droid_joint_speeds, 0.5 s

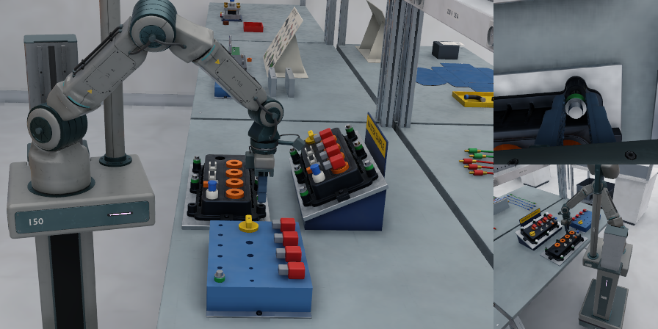R joints -47 41 37 104 -32 46 25, 200 487 71, 0 0 -100, 97 -25 0, 20. Torso joints 556. Base. Camera 1747 -28 780, -89 27 -36, 28 96 3

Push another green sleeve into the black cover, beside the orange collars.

[-0.05, 0.09, -0.07, 0.00, -0.06, -0.09, 0.04, 0.91, 0.000, 0.000, 0.000, 0.000]
